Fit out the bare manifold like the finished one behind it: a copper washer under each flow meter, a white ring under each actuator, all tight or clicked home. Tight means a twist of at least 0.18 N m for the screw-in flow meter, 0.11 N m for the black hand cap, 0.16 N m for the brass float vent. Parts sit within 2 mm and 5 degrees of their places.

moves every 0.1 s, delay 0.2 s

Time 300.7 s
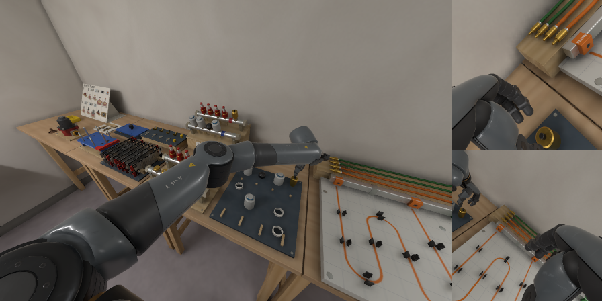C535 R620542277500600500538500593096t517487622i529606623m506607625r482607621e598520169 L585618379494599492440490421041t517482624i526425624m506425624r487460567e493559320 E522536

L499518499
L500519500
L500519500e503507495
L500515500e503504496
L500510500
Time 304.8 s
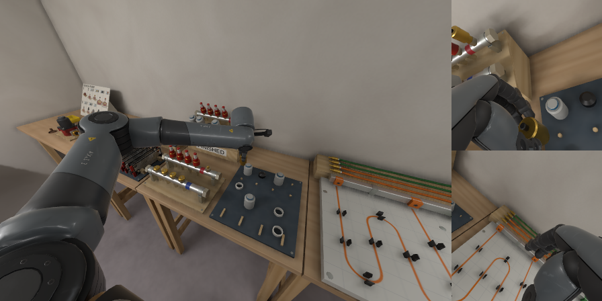C535 R620542277500600500538500593096t517487622i529606623m506607625r482607621e598520169 L518600383501600490495490401024t517474623i525433624m506435625r487458557e432542327 E522536

L450501503499486500500
L454504502500487500500
L461506502500488501500
L469507502500489501500
L480509501500491500500
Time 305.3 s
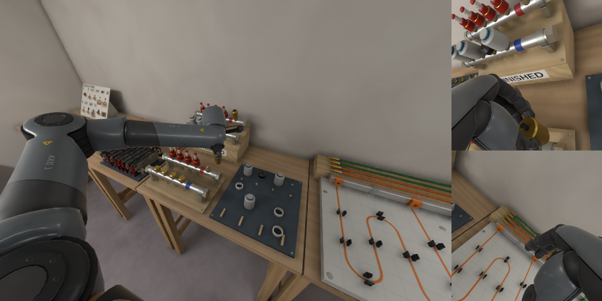C535 R620542277500600500538500593096t517487622i529606623m506607625r482607621e598520169 L491600385503600491520490403024t517474623i525433624m506435625r487458557e415540318 E522536

L489509501500494500500
L495505501
hold
hold
hold
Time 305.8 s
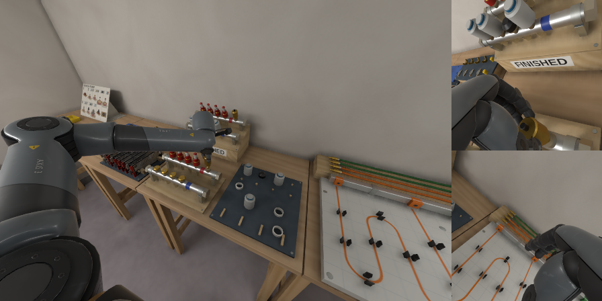C535 R620542277500600500538500593096t517487622i529606623m506607625r482607621e598520169 L480605386504600491533490406024t517474623i525433624m506435625r487458557e411541316 E522536

L500501497502500501500t502484496r500499500e500496499
L501503496504500501500
L501504497505500500500
L500505498504500500500
L500505499
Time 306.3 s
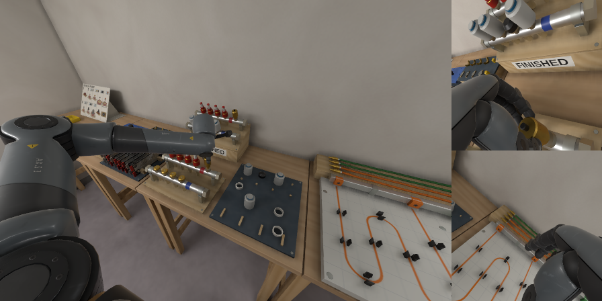C535 R620542277500600500538500593096t517487622i529606623m506607625r482607621e598520169 L481605385503600495533494406024t517474623i525433624m506435624r486457557e410540315 E522536

L500505500501500500500
L500503500
hold
hold
L500501499500513500500
L500501499500528500500
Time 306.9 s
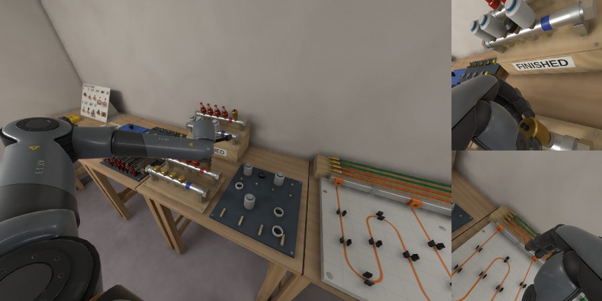C535 R620542277500600500538500593096t517487622i529606623m506607625r482607621e598520169 L480608385503600498534497406024t517474623i525433624m506435624r486457557e410541315 E522536

L500501499499540500500
L500501499499548500500
L500501499500547499500
L500501499500543499500
L499501499500540500500
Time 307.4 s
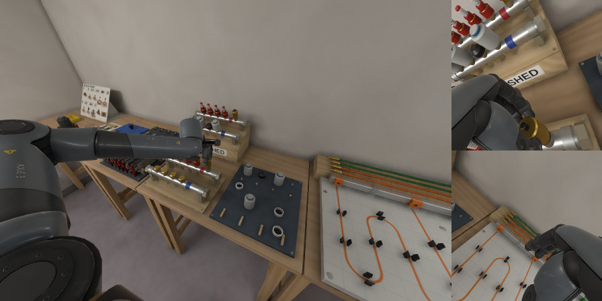C535 R620542277500600500538500593096t517487622i529606623m506607625r482607621e598520169 L481608385501600496479496402024t518474623i525433624m506435624r486457557e403540309 E522536

L499501500500539500500e505496504
L499501500500538500500
L499501501500539500500
L499501501499543499500
L499501501499547499500
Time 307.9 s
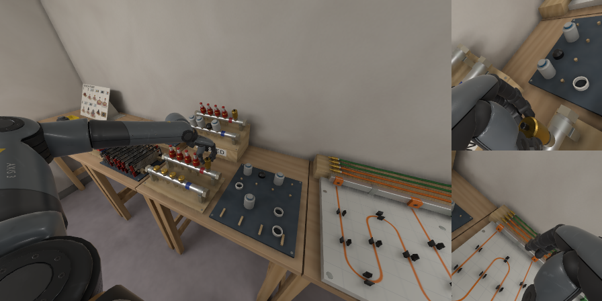C535 R620542277500600500538500593096t517487622i529606623m506607625r482607621e598520169 L480608385498600497417497444024t518474623i525433624m506435624r486457557e403538309 E522536

L499501501499550500500
L499501500500551500500
L500501500500552500500
L500501501499552500500e550513524
L499501501499552500500t499485496
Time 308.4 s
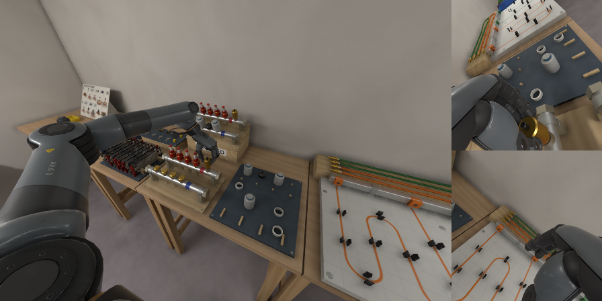C535 R620542277500600500538500593096t517487622i529606623m506607625r482607621e598520169 L480608385497600499404497529024t518474623i525433624m506435624r486457557e417547321 E522536

L499501501500548501500
L500500501500537501500
L499500501500524501500e523499505
L499500501500511501500
hold
